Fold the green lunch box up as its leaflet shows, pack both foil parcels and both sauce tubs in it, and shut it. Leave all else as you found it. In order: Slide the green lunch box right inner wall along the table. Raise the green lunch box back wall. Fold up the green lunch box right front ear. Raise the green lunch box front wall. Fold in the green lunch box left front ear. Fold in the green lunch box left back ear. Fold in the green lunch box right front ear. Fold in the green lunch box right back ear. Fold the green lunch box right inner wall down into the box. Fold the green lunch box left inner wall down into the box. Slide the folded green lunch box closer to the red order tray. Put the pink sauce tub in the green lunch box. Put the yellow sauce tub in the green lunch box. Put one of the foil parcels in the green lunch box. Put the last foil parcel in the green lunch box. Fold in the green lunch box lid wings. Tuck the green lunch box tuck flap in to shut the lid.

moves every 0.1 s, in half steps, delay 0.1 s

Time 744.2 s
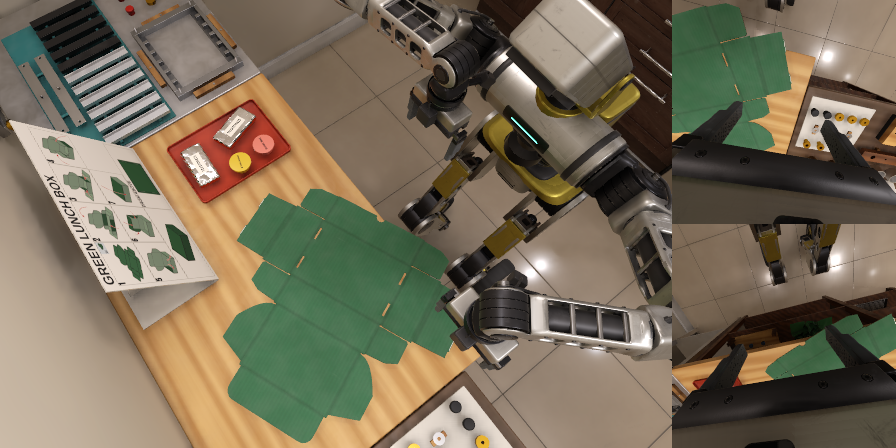C569 R551708381500600500557500418110e511664440 L558710280500600500558500418110e629667276

hold
R500496500 L500496500
R500486500e500486500 L500486500e500486500
R500474500e500472500 L500472500e500472500
R500462500e500462500 L500462500e500462500
R500452500e500458500 L500452500e499458502
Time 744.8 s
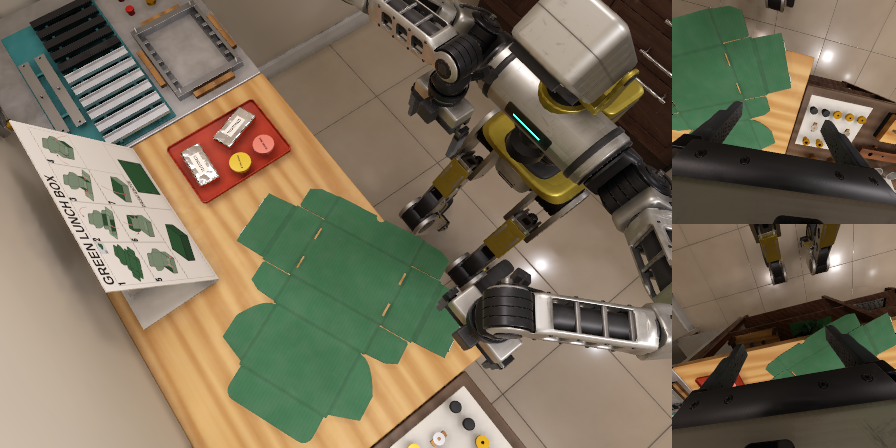C569 R551702381500600500557500418110e511659440 L558704280500600500558500418110e629662276

R500448500e501456498 L500450500e499456502
R500456500e500458500 L500456500e500458500
R500462500e500458500 L500462500e500460500
R500460500e500458500 L500460500e500458500
R500458500e500458500 L500458500e500458500
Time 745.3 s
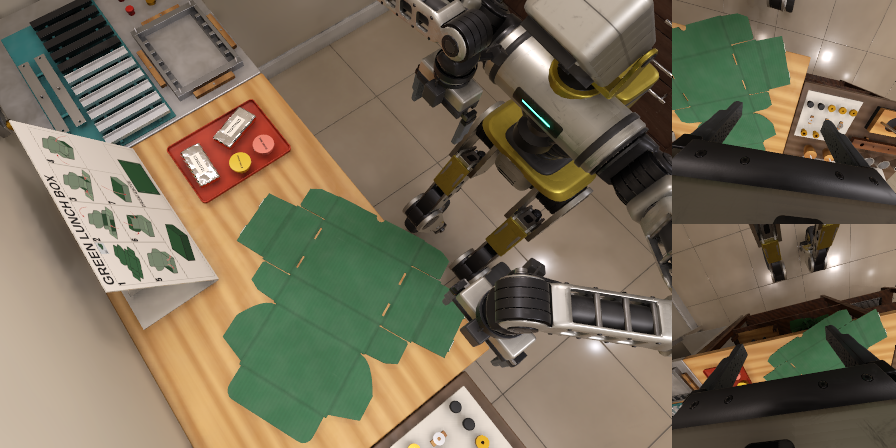C569 R551689381500600500557500418110e511647440 L558692280500600500558500418110e629650276

R500458500e500458500 L500456500e500458500
R500458500e500458500 L500458500e500458500
R500460500e500458500 L500460500e500458500
R500460500e500458500 L500460500e500458500
R500460500e500460500 L500460500e500460500
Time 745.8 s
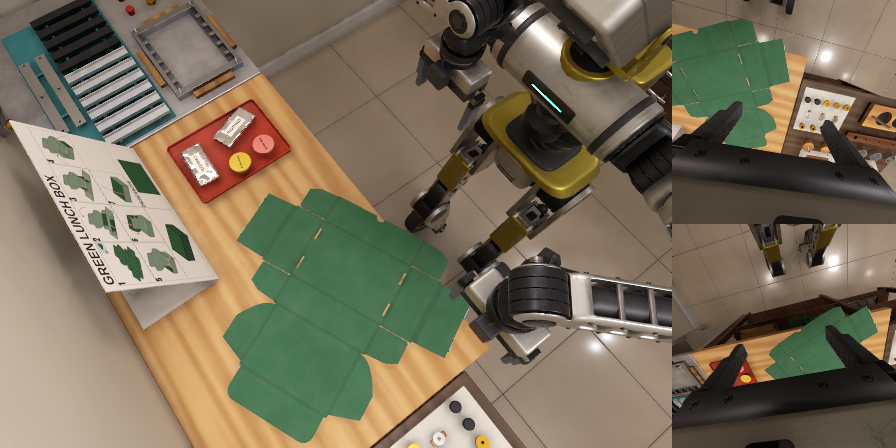C569 R551677381500600500557500418110e511635440 L558680280500600500558500418110e629638276

R500466500e498464499 L500468500e501462498
R500478500e497470501 L500480500e502470497
hold
R500500500
hold
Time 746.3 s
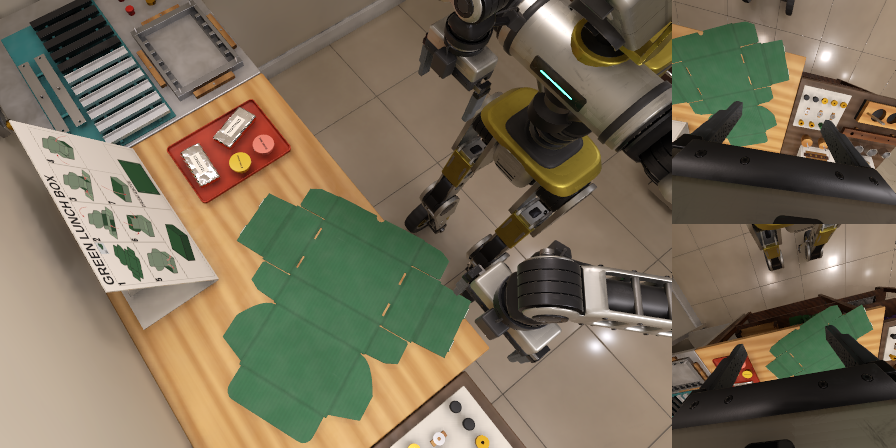C569 R551673381500600500557500418110e511629440 L558675280500600500558500418110e629632275

L500496500
hold
R490502501500502500493 L498504503500500500490
R451510500494506501500 L487522513498496503500
R412518497488512500486 L475540525494490506490
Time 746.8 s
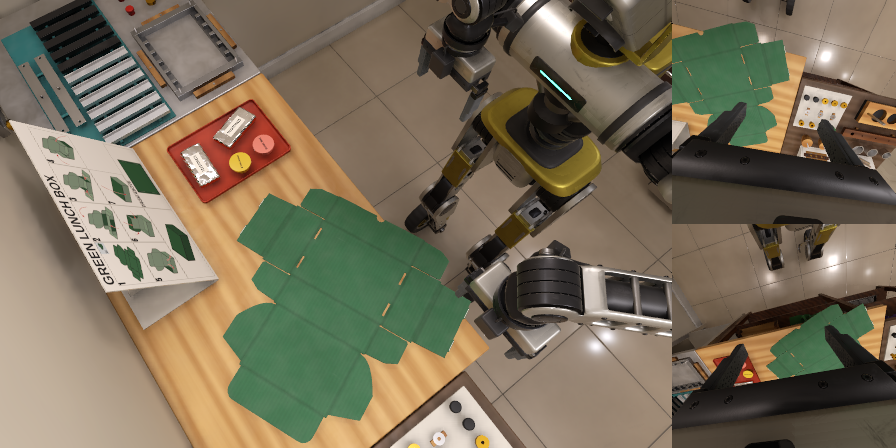C569 R547673381500600498556499417103e510632443 L557677281499600500559500419100e628633275

R396522496486516500500 L472550530492490505500
R394526495486516503492e499540551 L474550526494490506488
R398528493486516503500 L477550521494488506500
R400530489486516503491 L478552519493488507488
R400534487485516502500 L478554519493488507500
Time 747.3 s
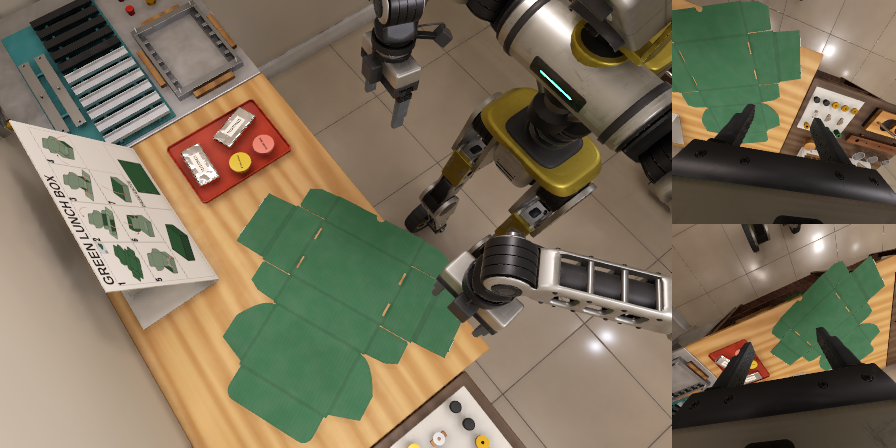C569 R518681379498599485543488410077e509644456 L550691288494600492567498426066e623636275

R399536484483518504490 L481554519493488507487e482508503
R401540480483520504500 L482556517493488507500e481508504
R404542480482520503490 L483556513493488507486e479512503
R407546475482520503500 L485558509493488507500e480514502
R409548471481520504488 L487558509492486509486
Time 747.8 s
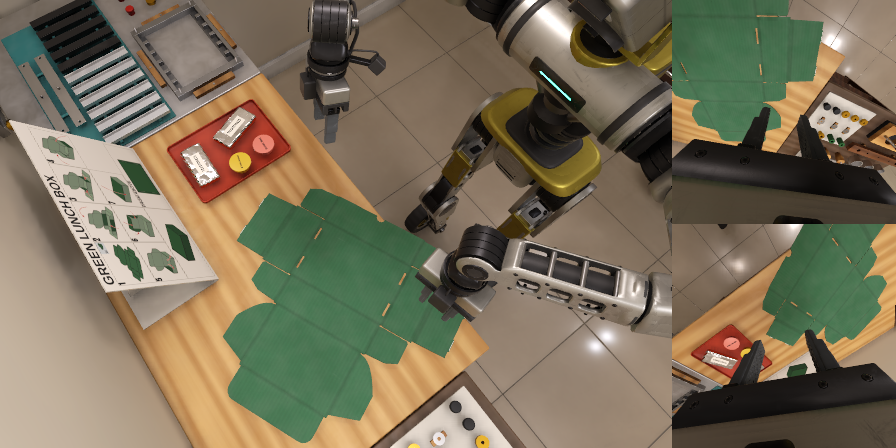C569 R491693373493595471526474407057e508652459 L545707292489598484576498435039e617639276

R413552466481520504500 L489560507492486509500
R415556463479522503489e492520483 L492560505492486509475
R420560459479522503500e491520478 L494560501492484509500
R424560455479522503488e489530472 L496560500490486508500
R429566451479524503500 L497560498490488508500
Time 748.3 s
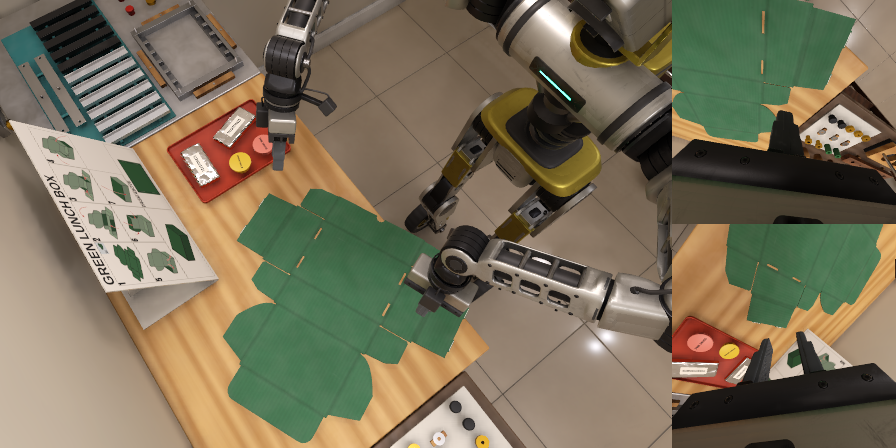C569 R469709363483588456508457410022e506660453 L542724293484595473584499446000e611645277

R433568449477526502478 L499560494493490507500
R441568444477524502500 L501556484494494506500
R447572441476524504500 L502554475495498504500
R454574438477526502500 L505550465496500502500
R461574435477526500500 L507546459496500502500
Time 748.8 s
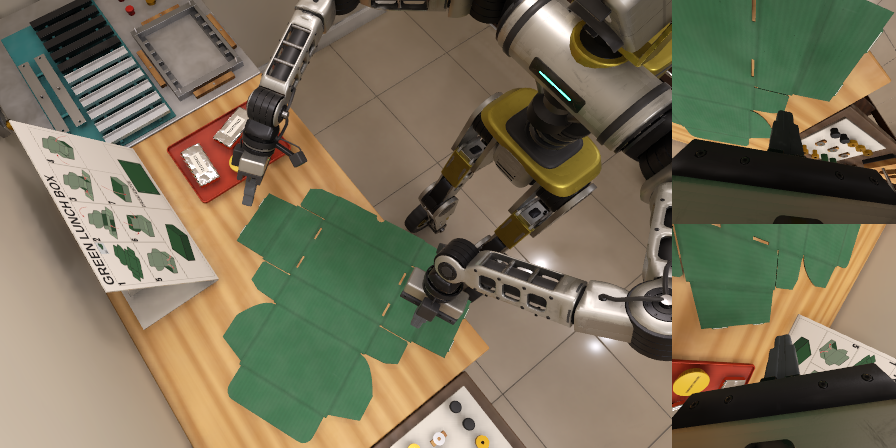C569 R453729348470578445488440421000e504672440 L543740288481593467587500451000e608653276

R474576432478524493500 L509544456496500502500e517532487
R490580430479524489500 L510540454495500504500e520536487
R503580428479522489500 L511538453495500504500e522530488
R507570436480520490500 L509534456496500502500
R506540461488512493500 L506520475
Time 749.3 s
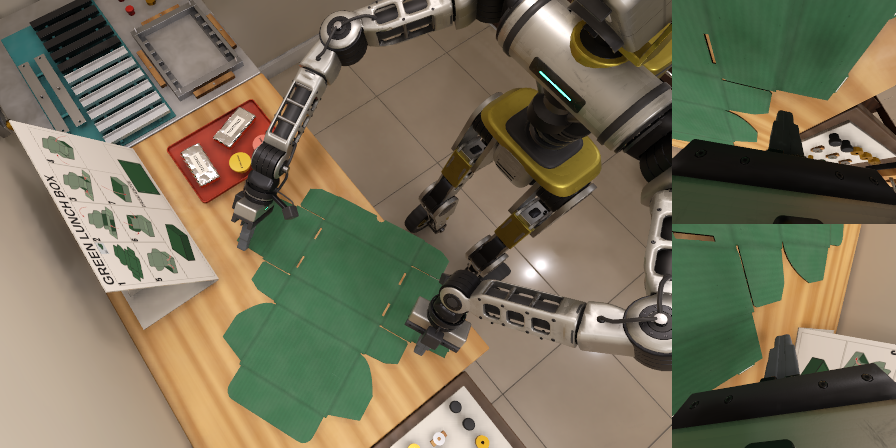C569 R450750331465571439467429438000e508687420 L546751275479591464587500451000e613661273

R502510485 L503504492
hold
R502500497
R502504497 L500504500
R507516497504500498500 L504518500498502499500
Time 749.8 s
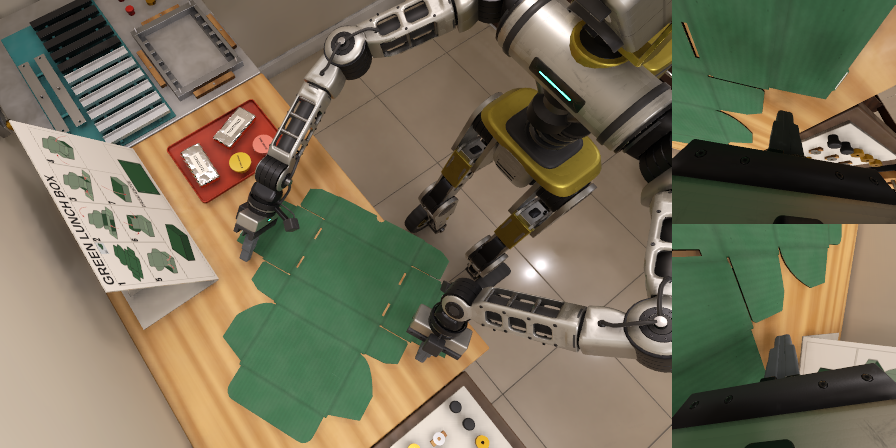C569 R450752329465570438465428439000e509688418 L546752274479591463587500451000e614662273

R509528496508502495500 L506532502e502526501
R507528497 L504532500e506532499
R503522499501500498500 L501524498e506524499
L500512500
L500514500
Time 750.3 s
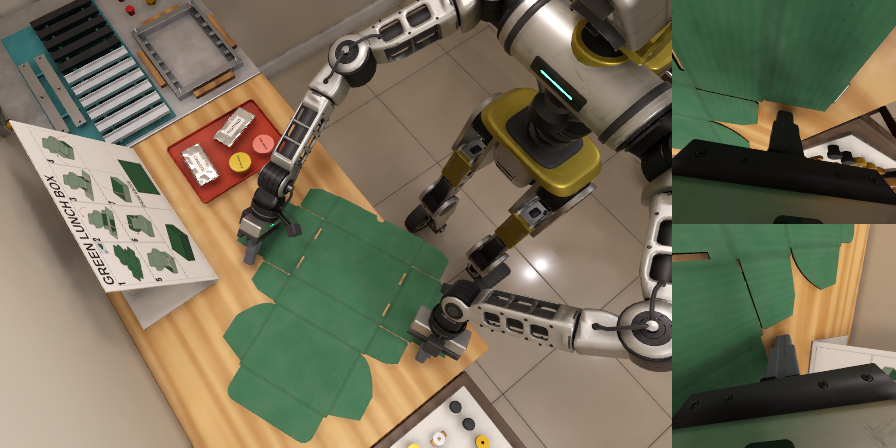C569 R452756328465572440464430438000e511690415 L547757274479590462587500450000e614667273

hold
hold
R513508517507504497500 L502508501503506499500
R526504538511510493500 L503504499503512499500
R542504557514516490500 L504502500501516498500
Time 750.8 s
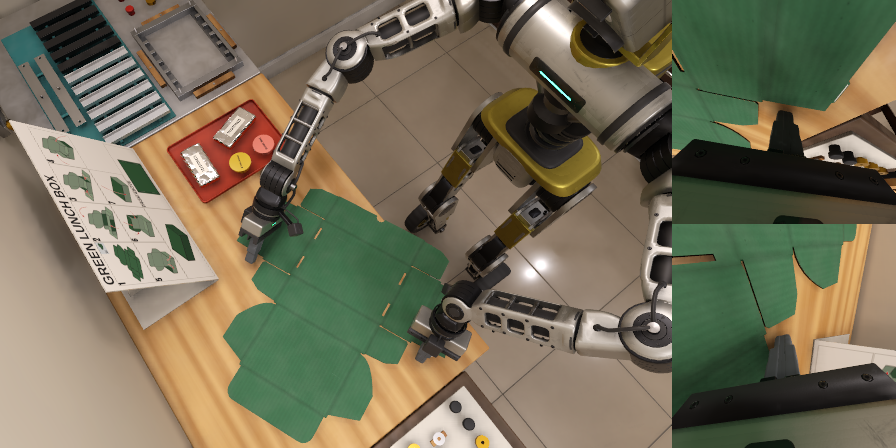C569 R454756332465575444460433437000e508687419 L547757274477590464584500446000e615667272

R552504568514520490500 L506502502501518498500
R557506571514522490500 L506502501500520500500
R557506571514522490500 L505502503500522500500
R558506569513522487500 L506502506499522497500
R561508569513522487500e500486545 L504502509501522498500
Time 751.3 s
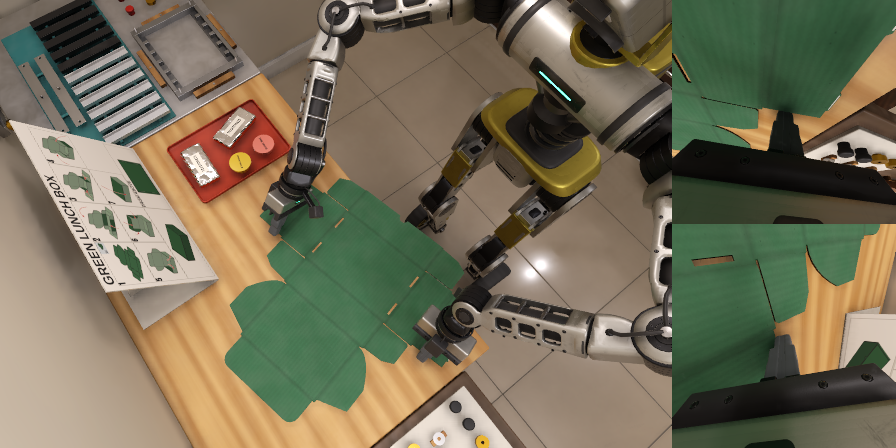C569 R468756350462583460442445440000e505682436 L548757275471590469572500431000e619666271

R563508568513522487500 L503502511500522500500e518504495
R563508565513522487500 L500502512500520500500e517516496
R553510555510518488500 L500502512501516498500
R538510541508512491500 L501502510501512498500
R523508524506506494500
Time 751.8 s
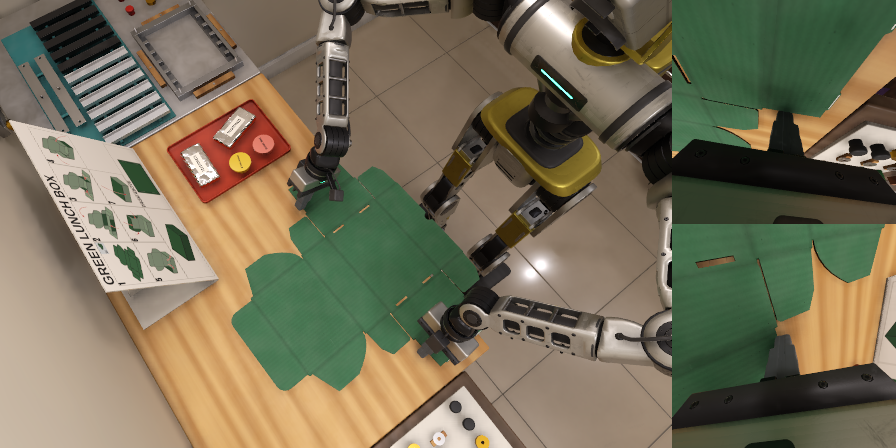C569 R482756364464589473428455447000e506679446 L548757277466590474560499420000e622667270

R510508511 L498502503500502500500
L499502502
hold
R500504504502500497512 L499498502
R480486506500500493500 L498480503502498501500
